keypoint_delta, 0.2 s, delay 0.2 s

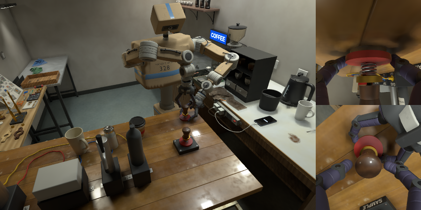R 137 631 934, -1 100 0, 95 1 -30, 49, tips 0 -33 145, 0 32 146. L 138 712 935, -62 67 -40, 54 0 -84, 60, tips 0 39 145, 0 -38 146. Base. Camera 1829, -3 55 84, 100 5 0

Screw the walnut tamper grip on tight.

R499500500513500444490500555t500500501i500500500 L500501500492500512508500487t500457484i500558470 B500500500
